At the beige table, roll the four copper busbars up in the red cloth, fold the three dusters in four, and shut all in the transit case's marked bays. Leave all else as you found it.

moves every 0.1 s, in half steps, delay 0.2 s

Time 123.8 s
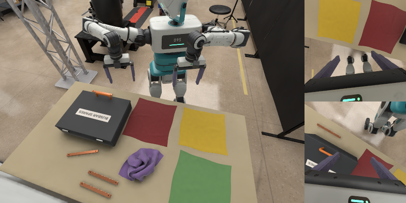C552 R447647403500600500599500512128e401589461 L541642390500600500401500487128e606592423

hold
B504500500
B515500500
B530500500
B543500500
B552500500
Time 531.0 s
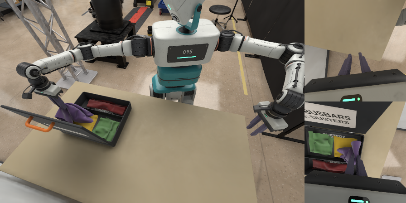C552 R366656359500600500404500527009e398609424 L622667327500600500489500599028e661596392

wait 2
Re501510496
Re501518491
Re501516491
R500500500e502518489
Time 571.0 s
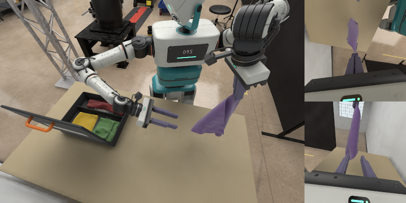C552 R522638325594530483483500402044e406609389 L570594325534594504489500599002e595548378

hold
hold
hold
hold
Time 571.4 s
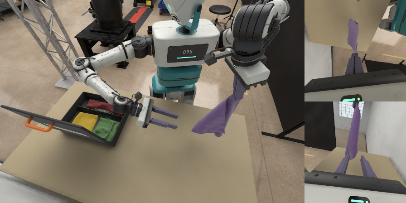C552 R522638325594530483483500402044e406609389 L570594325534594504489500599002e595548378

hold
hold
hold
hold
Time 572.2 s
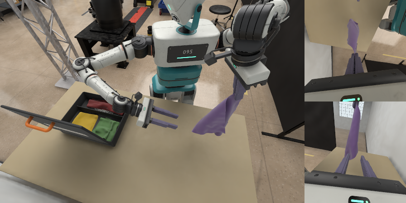C552 R522638325594530483483500402044e406609389 L570594325534594504489500599002e595548378

hold
hold
hold
hold
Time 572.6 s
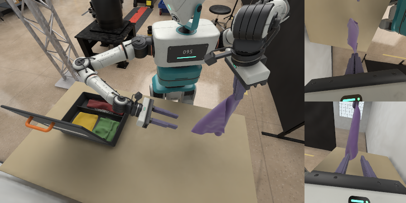C552 R522638325594530483483500402044e406609389 L570594325534594504489500599002e595548378

hold
hold
hold
hold
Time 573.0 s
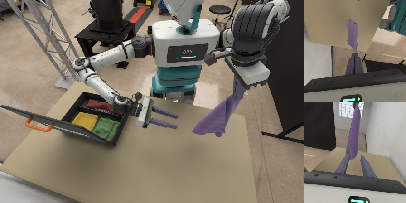C552 R522638325594530483483500402044e406609389 L570594325534594504489500599002e595548378

hold
hold
hold
hold
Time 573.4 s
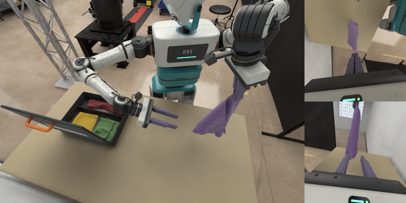C552 R522638325594530483483500402044e406609389 L570594325534594504489500599002e595548378

hold
hold
hold
L500500500500504500500
L500500500500506500500
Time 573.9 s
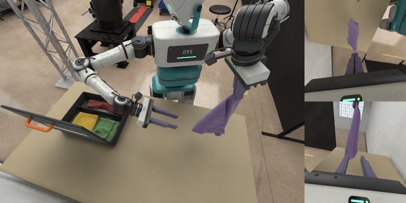C552 R522638325594530483483500402044e406609389 L570594325534594504489500599002e595548378

L498500499499510502500
L497500501499516502500
L499500502499522502500
R499500502502498501500 L498498499499526502500e512486515
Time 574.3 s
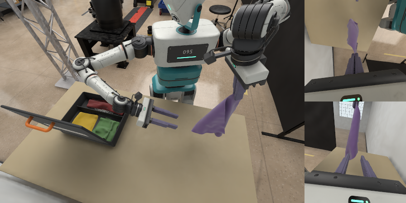C552 R522638325594530484483500402044e406609389 L569594325534594502493500600002e596547378

L497498501500528500500
R499500502 L497500501500530500500
R501500503 L498500499500530500500
L497500501500530500500
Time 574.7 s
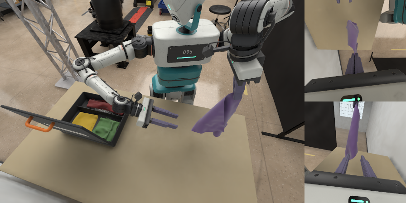C552 R522638325594530485484501401044e406609389 L569594326533594495512501599002e599545381

R499500502500498500500 L496500499500528500500e516492508
R499498502 L496500499500528500500
R501498503 L497500498501530498500
R502500504502498501497 L497500498501530498500
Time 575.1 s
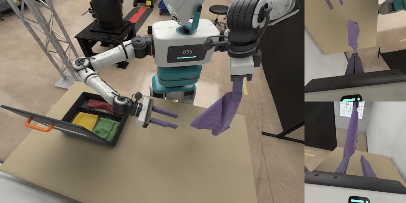C552 R522638326594530485484501401044e406609389 L568594325531594487534501594002e603544383

R501500503 L496500499501528498500
R499500502 L496500499499528497500
R499498504 L494500498498530499500e515498510
R499498504498498499500 L496500499500530500500
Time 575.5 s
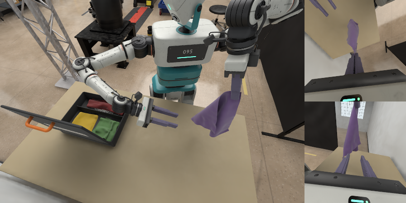C552 R522637326594531486485501401041e406608389 L567594325529594481554500584002e606544383

R499498504 L496500499502528501500
R499498504 L494500498500528500500
R501498506 L494500498499530502500
R500498507500498500500 L493500500499530502500
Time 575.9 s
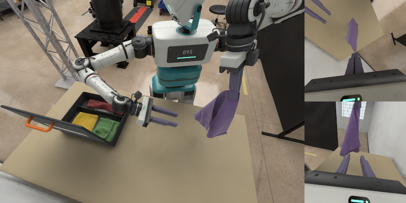C552 R522637327594530487486501401041e405609389 L566594325524594475572500570002e610544384

R500500507 L493500500502530501500e519500503
R499500504 L493500500502530501500
R499500504501498498500 L493500500500528500500
R501498506 L494500498500528500500
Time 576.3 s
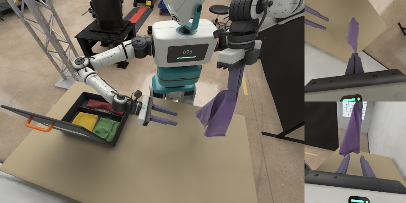C552 R522637329594530488487501401041e405608390 L565594325517594470586501551002e615544385

R501498506498498499500 L494500498503528499500
R501498506 L494500501503530499500
R501498506500498500500 L494500501500530500500
R502498504500498500497 L494500498500528500500e515506503
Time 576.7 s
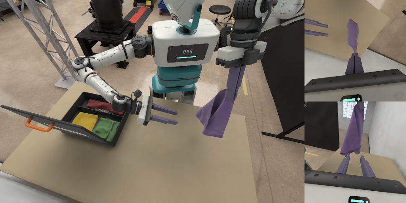C552 R522636330595530489488501401041e405608390 L563594325511594468595500532002e619546384

R502498504 L494500498500528500500
R501498506 L494500498500530500500
R502498504500498500497 L493500500500530500500
R502500504 L493500500499530502500
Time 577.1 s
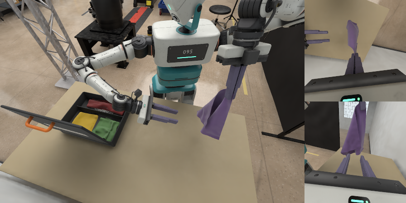C552 R522636331595530490489501401041e405608390 L562594325504594466599500512002e623548384

R502500504 L494500498499530502500
R501498506498498499500 L494500498500528500500
R501498506 L494500498500528500500e510508499
R502500504 L494500498500530500500
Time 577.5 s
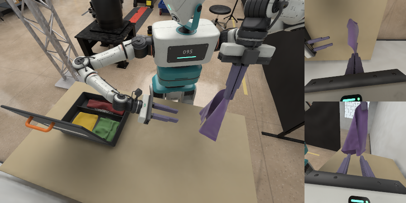C552 R523636332595530491490501400038e405608390 L560594325495594466599500486002e627551383

R504500505 L496500499500530500500
R504498505 L496500499500528500500
R502498504501498498500 L496500499500528500500
R502500504 L496500499500530500500
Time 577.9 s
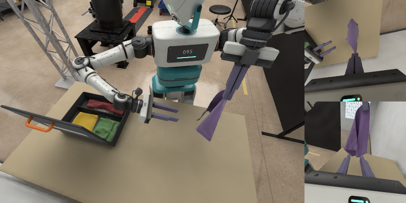C552 R523636333595529491491500400038e405609390 L559594324488594468593500464002e629554382

R503500502 L497500501500530500500
R505500503 L497500501500528500500e505508496
R504500505 L497500501500528500500
R504500505500498500497 L496500499500528500500
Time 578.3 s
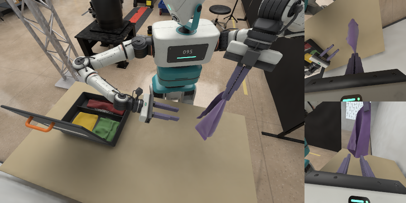C552 R524635334596528492492500400038e405609390 L558594324481594471583500444002e631557381

R505500503498498499497 L497500498500528500500
R506498502 L496502499501528498500
L491500503501526498500e490550460
R503500502 L494500501500520500500e482590436
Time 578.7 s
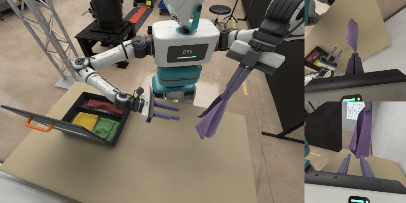C552 R525635335596528493493500400035e405609390 L558594324475594476569500428002e632560379

L502502497500512500500e475586443
Re501494498 L505502496502506501500e474566459
Le481534478
hold
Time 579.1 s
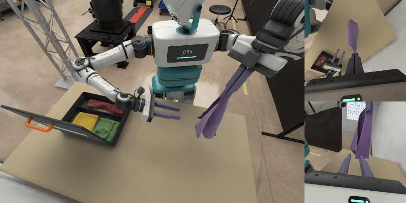C552 R526635335596528493493500400035e405609390 L557594324472594480558500419002e628575369

hold
hold
hold
hold
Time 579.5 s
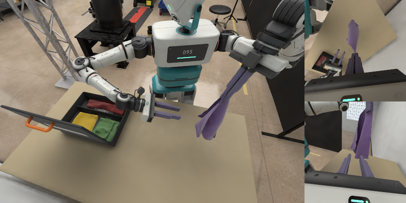C552 R526635335596528493493500400035e405609389 L557594324471594481557501418002e626579366

hold
hold
hold
hold
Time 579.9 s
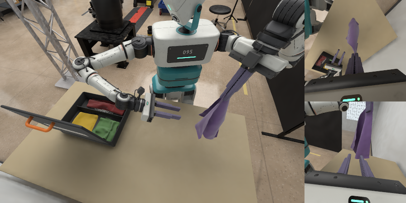C552 R526635335596528493493500400035e405609389 L557594324471594481557501418002e626579366

hold
hold
hold
hold
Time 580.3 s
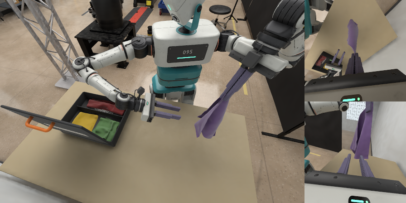C552 R526635335596528493493500400035e405609389 L557594324471594481557501418002e626579366

hold
hold
hold
hold
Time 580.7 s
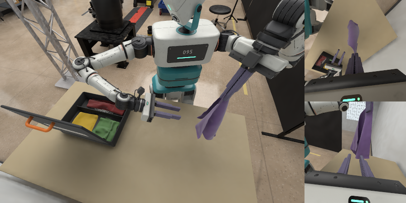C552 R526635335596528493493500400035e405609389 L557594324471594481557501418002e626579366

hold
hold
hold
hold
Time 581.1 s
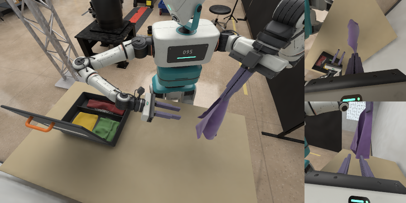C552 R526635335596528493493500400035e405609389 L557594324471594481557501418002e626579366

hold
hold
hold
hold
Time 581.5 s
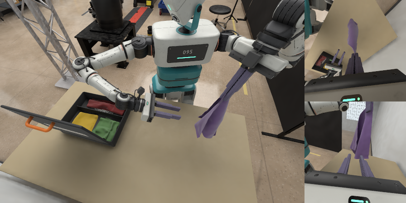C552 R526635335596528493493500400035e405609389 L557594324471594481557501418002e626579366

hold
hold
hold
hold
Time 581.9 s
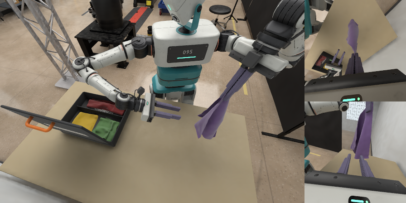C552 R526635335596528493493500400035e405609389 L557594324471594481557501418002e626579366

hold
hold
hold
hold
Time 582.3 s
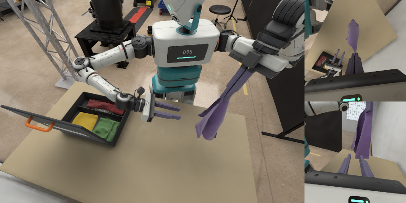C552 R526635335596528493493500400035e405609389 L557594324471594481557501418002e626579366

hold
hold
hold
hold
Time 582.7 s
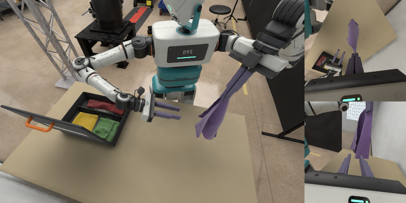C552 R526635335596528493493500400035e405609389 L557594324471594481557501418002e626579366

hold
hold
hold
hold
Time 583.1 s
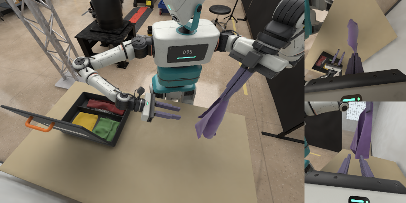C552 R526635335596528493493500400035e405609389 L557594324471594481557501418002e626579366

hold
hold
hold
hold
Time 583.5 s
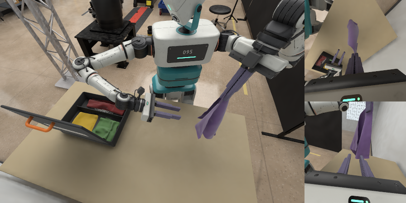C552 R526635335596528493493500400035e405609389 L557594324471594481557501418002e626579366

hold
hold
hold
hold
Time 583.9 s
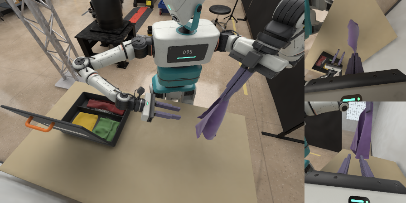C552 R526635335596528493493500400035e405609389 L557594324471594481557501418002e626579366

hold
hold
hold
hold
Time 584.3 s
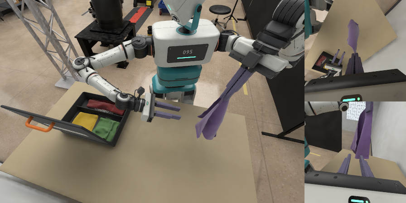C552 R526635335596528493493500400035e405609389 L557594324471594481557501418002e626579366

hold
hold
hold
hold
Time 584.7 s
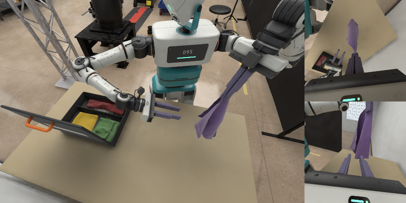C552 R526635335596528493493500400035e405609389 L557594324471594481557501418002e626579366

R502500501
R506500502
R511500502
R514500504500500500497
R520500506
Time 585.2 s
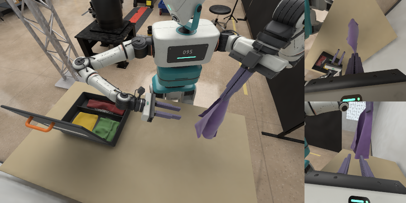C552 R526635335596528493493500400035e405609389 L557594324471594481557501418002e626579366

R524500506
R526500505
R524500504501500498497
R524500504
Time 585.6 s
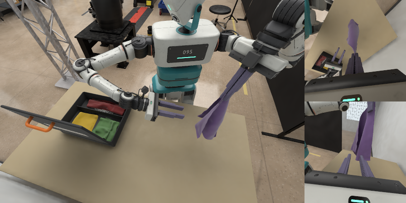C552 R530635336596528493493500400032e407609387 L557594324471594481557501418002e626579366

R527500503
R527500503
R525502502
R525502502
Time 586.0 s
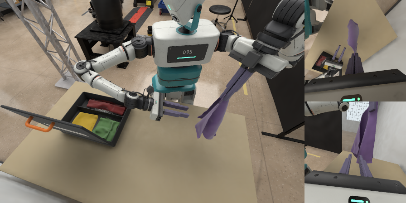C552 R536635337596527493493500400029e409610383 L557594324471594481557501418002e626579366

R526500500499500502497
R525502502
R524504499
R524506499
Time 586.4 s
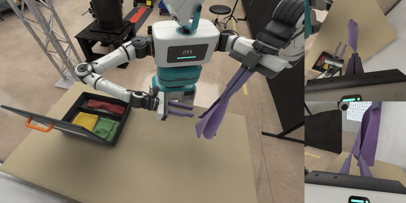C552 R542636337596528493493500400029e412610378 L557594324471594481557501418002e626579366

R525506498
R524506499e516494479
R524506499e516492479
R524506499e519494479
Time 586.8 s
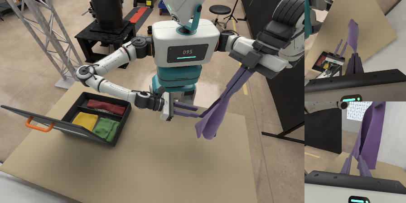C552 R548637337596528493493500400026e415610373 L557594324471594481557501418002e626579366

R523506498
R520506499
R516506498
R510504499
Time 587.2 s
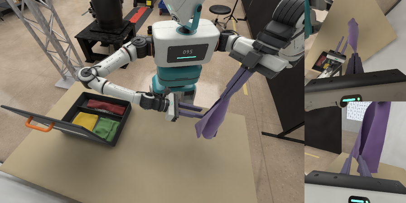C552 R553638337596528493493500400026e419609369 L557594324471594481557501418002e626579366

R506502499
hold
hold
hold
